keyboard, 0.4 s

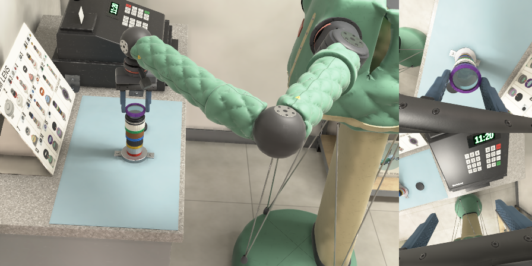R -63 743 1958, 0 100 0, 4 0 100, 110. L -103 1034 1484, 0 100 -1, -99 0 -15, 57. Camera 1214, 5 60 80, 100 -8 0

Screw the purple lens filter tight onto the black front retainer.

R> d1 s1 L> f7 w4 q8 x4
